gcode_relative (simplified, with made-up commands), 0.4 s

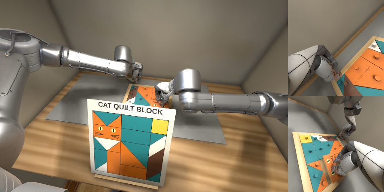R 550 -5 87, 0 1 -100, 79 61 1, 1, tips 16 38 134, 17 61 136, 7 49 68, -11 46 60. L 727 145 80, -1 -1 -100, -97 25 1, 11, tips 15 -31 134, 17 -70 136, 7 -47 80, -11 -43 71. Base. Camera 136 13 544, 69 11 -71, 16 -99 0

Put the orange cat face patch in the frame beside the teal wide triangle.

T1 G91 G1 X0.3 Y-0.6 Z-0.1 A-0.2 B-0.1 C-0.2 S0.0
T2 G91 G1 X39.8 Y37.3 Z0.0 A0.4 B-0.2 C33.0 S10.7
